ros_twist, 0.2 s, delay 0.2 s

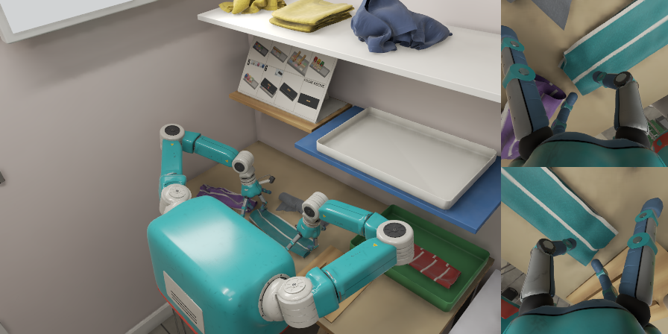R 382 -8 50, 2 25 -97, -12 -96 -25, 36, tips 0 -25 123, 90 0 114, 0 25 123, -96 0 108. L 382 247 52, 4 -21 -98, 21 -95 21, 37, tips 0 25 123, 96 0 109, 0 -25 123, -96 0 108. Base. Camera -386 -703 1153, 50 63 -59, 74 -67 -8

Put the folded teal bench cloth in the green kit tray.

right_twist: {linear: {x: 0.011, y: -0.002, z: 0.050}, angular: {x: -0.21, y: -0.05, z: 0.56}}
right_gripper: {position: 0.037}
right_thumb: {thumb_x: 0.000, thumb_y: 0.000, thumb_z: 0.000}
right_index: {index_x: 0.000, index_y: 0.000, index_z: 0.000}
right_middle: {middle_x: 0.000, middle_y: 0.000, middle_z: 0.000}
right_ring: {ring_x: 0.000, ring_y: 0.000, ring_z: 0.000}
left_twist: {linear: {x: 0.012, y: -0.008, z: 0.053}, angular: {x: 0.20, y: -0.02, z: -0.60}}
left_gripper: {position: 0.037}
left_thumb: {thumb_x: 0.000, thumb_y: 0.000, thumb_z: 0.000}
left_index: {index_x: 0.000, index_y: 0.000, index_z: 0.000}
left_middle: {middle_x: 0.000, middle_y: 0.000, middle_z: 0.000}
left_ring: {ring_x: 0.000, ring_y: 0.000, ring_z: 0.000}
cmd_vel: {linear: {x: 0.000, y: 0.000}, angular: {z: 0.00}}
